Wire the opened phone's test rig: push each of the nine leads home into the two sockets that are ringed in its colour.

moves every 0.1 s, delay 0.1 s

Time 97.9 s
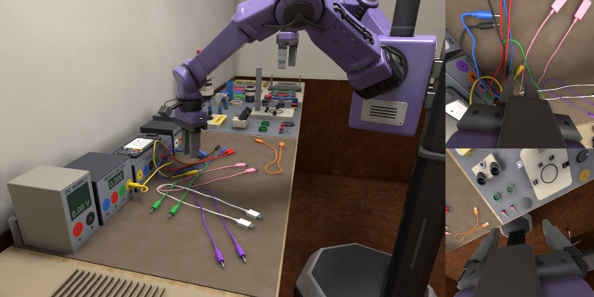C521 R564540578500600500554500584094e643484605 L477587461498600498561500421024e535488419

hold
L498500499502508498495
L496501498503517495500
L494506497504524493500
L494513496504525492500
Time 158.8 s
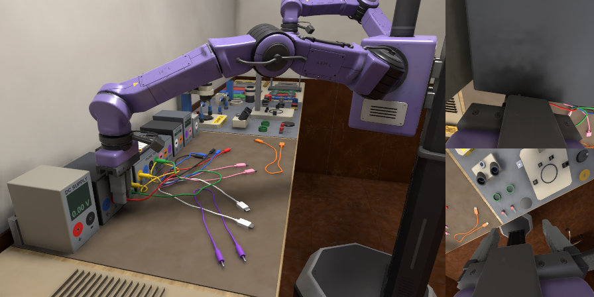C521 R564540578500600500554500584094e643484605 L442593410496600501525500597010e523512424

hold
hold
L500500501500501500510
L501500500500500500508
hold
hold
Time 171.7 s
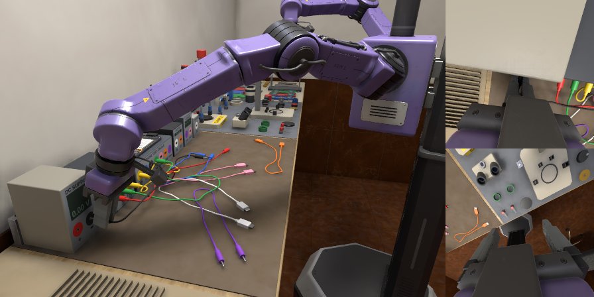C521 R564540578500600500554500584094e643484605 L438593389470595507525500597011e529512410

L484500504
L487500504
L490500503501500502500
hold
L493500501
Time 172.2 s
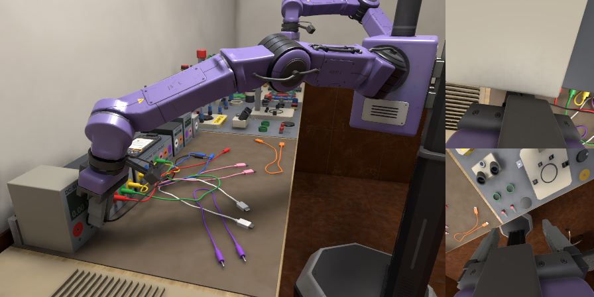C521 R564540578500600500554500584094e643484605 L436592389472596508526500597011e527518412

L496500501
L499500501
L502500499
L502500500
L502500500
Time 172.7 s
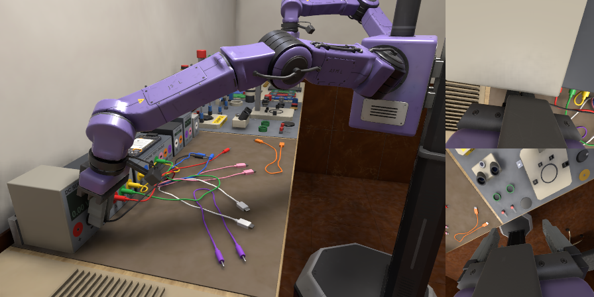C521 R564540578500600500554500584094e643484605 L436593389470595508526500597011e528514410

hold
hold
R500500500 L502500500
hold
L502500500500500500510
L502500500500500500508
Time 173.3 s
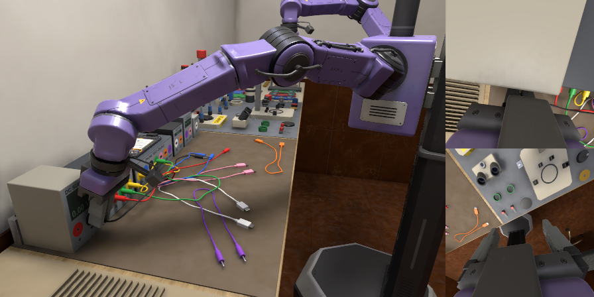C521 R563540578500600500554500584094e643484605 L436593389469595508526500597016e529514410

hold
hold
L500498500
L500494500
L503487500
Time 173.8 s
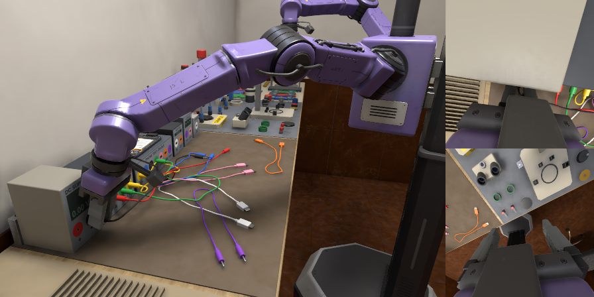C521 R563540578500600500554500584094e643484605 L437593389469595508525500597019e529513410

L507477499500501499500
L514474505500503499500
L522476515499508498500
L529484532499514497505
L533491549498522496500
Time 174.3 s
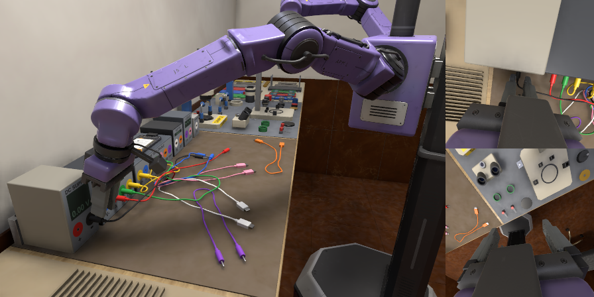C521 R564540578500600500554500584094e643484605 L441585391471595509530500595019e534502407

R501500501 L535496563498527495500
L536499572497531495500
L537500576497532495500
L537500578497533495500e508476513
L537500578496533495500e506479515
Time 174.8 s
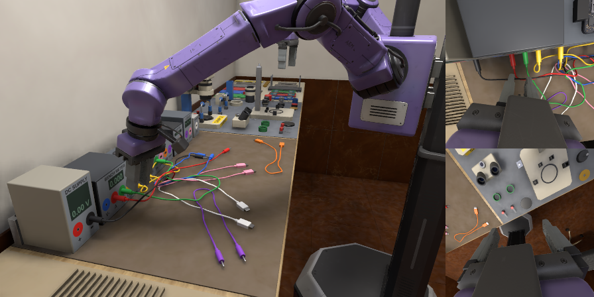C521 R564540578500600500554500584094e643484605 L455583416481597515562501578024e539489411

L537500578496533495500
L536500578495533496500
L536500578495533496500
R500500500 L537500578495533497500
L537500578495533497500
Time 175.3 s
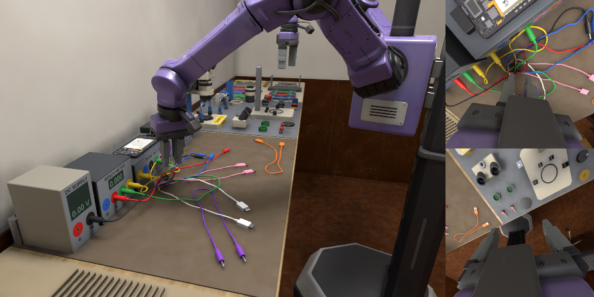C521 R564540578500600500554500584094e643484605 L469583446492599514590501544024e540482420

L537501577495533498500
L536503577494532498500
L535506575494531499500
L533509571495529499500
L528510558496525500500
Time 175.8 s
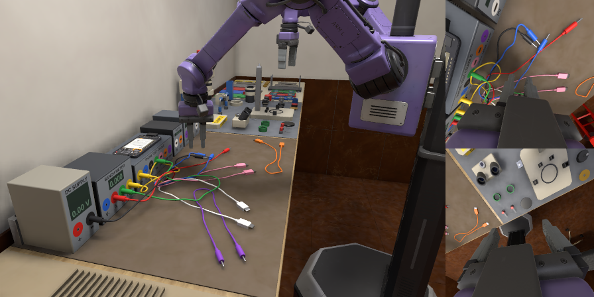C521 R564540578500600500554500584094e643484605 L484584479500600506600500497024e538478436

L520509541498518500500
L512506524499511500500
hold
hold
hold
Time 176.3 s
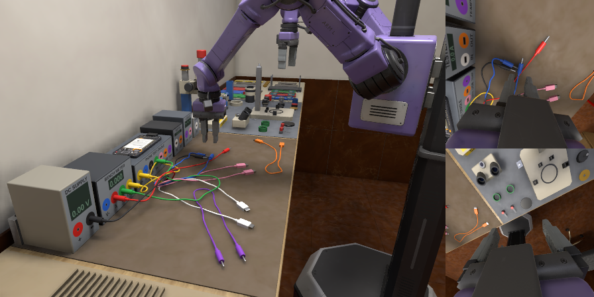C521 R564540578500600500554500584094e643484605 L490587490501600504598500481024e537479443

hold
L502500508499500500487
L503501516498501500500
L505506523497503501500
L505513524497503501500
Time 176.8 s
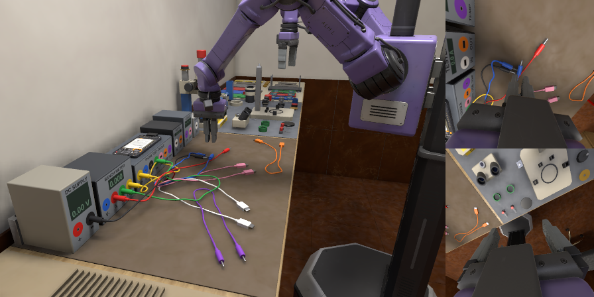C521 R564540578500600500554500584094e643484605 L490587493501600503598500480011e536479447

L504528518
L502539510499501500500
L501540503e485522513
L500531501e488518507
L500518500
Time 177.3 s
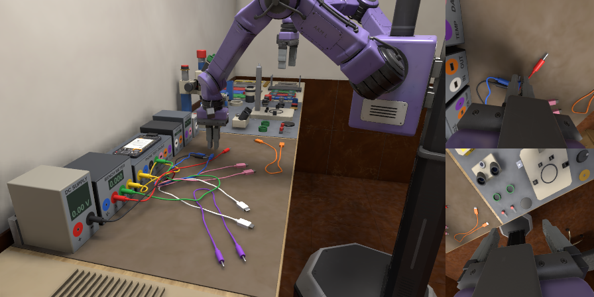C521 R564540578500600500554500584094e643484605 L491599498501600500597499477011e532486454

hold
hold
hold
hold
L500500500500500500489
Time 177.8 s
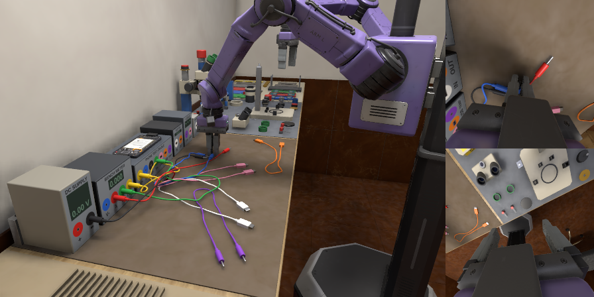C521 R564540578500600500554500584094e643484605 L491602498500600500597500477011e531487455

hold
hold
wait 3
L500499504500499500500
L499498510500497500500
L496497522500494500500
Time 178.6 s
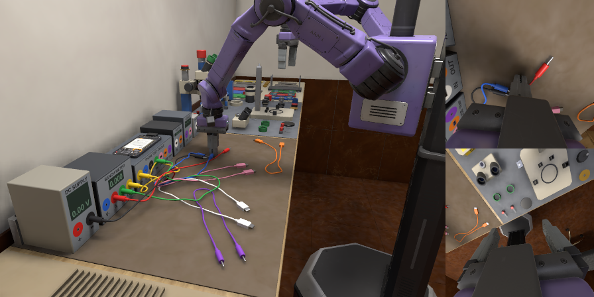C521 R564540578500600500554500584094e643484605 L491602499500600500598500478002e531487455

L494498530500492500500
L494500530500492500500
L496502524500493500500
L498502514
L499501507500498500518
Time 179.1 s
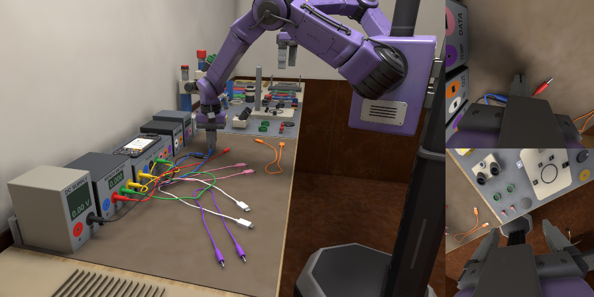C521 R564540578500600500554500584094e643484605 L490602509501600500599499488002e531490463

hold
hold
hold
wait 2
L501499500504500500500
L501499499508500500500
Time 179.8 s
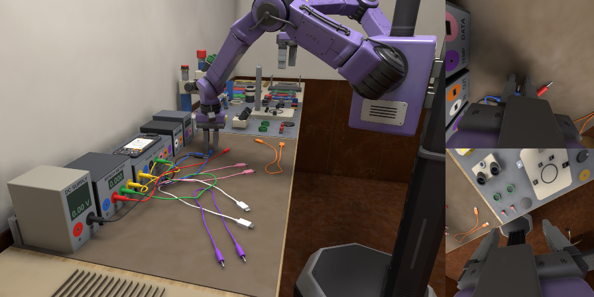C521 R564540578500600500554500584094e643484605 L489602510501600500599499488020e531490463

L501499497509500500500
L500499493507500499500
L499500485
L498500477
L497500473
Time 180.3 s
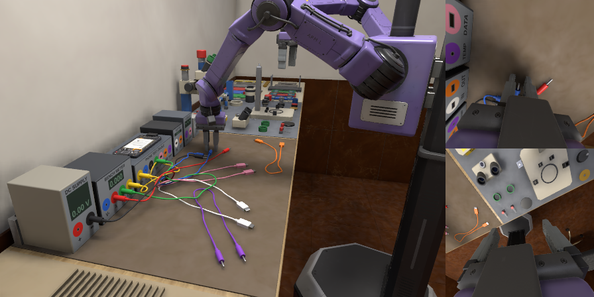C521 R564540578500600500554500584094e643484605 L489601507501600509599500488020e530489455

L497500474
L498500482
hold
L500500496
hold
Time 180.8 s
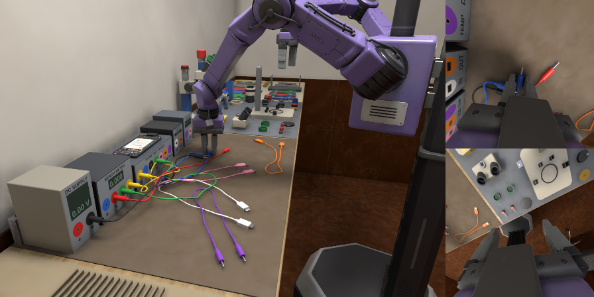C521 R564540578500600500554500584094e643484605 L488601499501600509599500488020e530488451

L500500499500500500480
hold
L500500500
hold
hold
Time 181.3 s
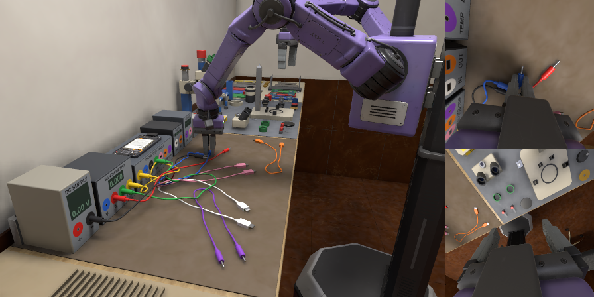C521 R564540578500600500554500584094e643484605 L488601499501600509599500488011e530488450

hold
hold
hold
L500494500
L500487500
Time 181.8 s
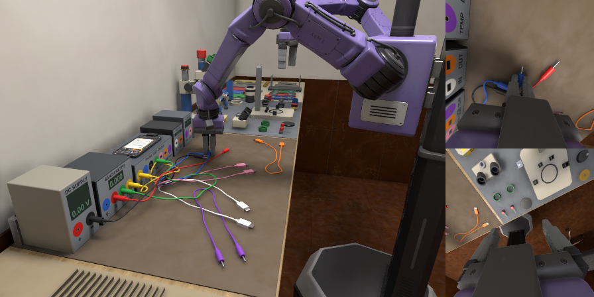C521 R564540578500600500554500584094e643484605 L489601499501600509599500488011e530488450

L499470498500499500500
L498456493500497500500
L493452479500491500500
L487457463500485500500
L479472444500477500500
